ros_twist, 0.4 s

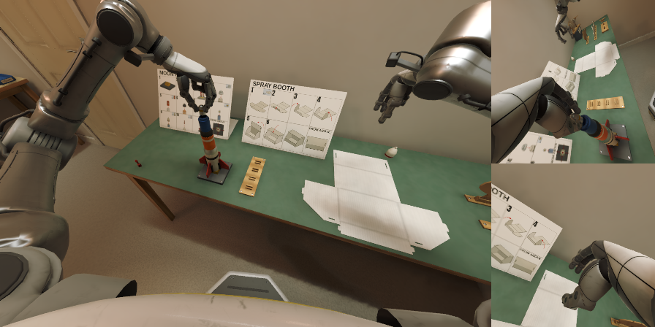R 611 -367 313, 0 -1 -100, 93 -38 0, 52, tips 13 16 134, 26 85 136, 7 85 135, -11 43 71. L 578 183 322, 2 0 -100, -30 95 0, 12, tips 16 -35 134, 25 -62 136, 7 -64 136, -11 -46 60. Base. Camera 133 6 591, 65 6 -76, 9 -100 0

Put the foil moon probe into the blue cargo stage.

right_twist: {linear: {x: 0.000, y: 0.000, z: 0.000}, angular: {x: 0.00, y: 0.00, z: 0.00}}
right_gripper: {position: 0.053}
right_thumb: {thumb_x: 0.000, thumb_y: 0.000, thumb_z: 0.000}
right_index: {index_x: 0.000, index_y: 0.000, index_z: 0.000}
right_middle: {middle_x: 0.000, middle_y: 0.000, middle_z: 0.000}
right_ring: {ring_x: 0.000, ring_y: 0.000, ring_z: 0.000}
left_twist: {linear: {x: -0.011, y: -0.002, z: -0.018}, angular: {x: 0.12, y: -0.41, z: 0.00}}
left_gripper: {position: 0.000}
left_thumb: {thumb_x: 0.000, thumb_y: -0.002, thumb_z: 0.002}
left_index: {index_x: 0.000, index_y: 0.000, index_z: 0.000}
left_middle: {middle_x: 0.000, middle_y: 0.000, middle_z: 0.000}
left_ring: {ring_x: 0.000, ring_y: 0.000, ring_z: 0.000}
cmd_vel: {linear: {x: 0.000, y: 0.000}, angular: {z: 0.000}}
